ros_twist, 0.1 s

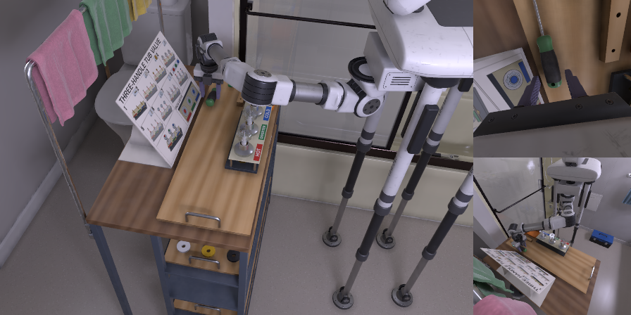R 737 -238 54, -1 -1 -100, -98 21 1, 50. Camera 663 1103 1096, -2 -69 -72, -100 1 2

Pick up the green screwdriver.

twist: {linear: {x: 0.002, y: -0.001, z: -0.057}, angular: {x: 0.00, y: 0.00, z: 0.00}}
gripper: {position: 0.050}
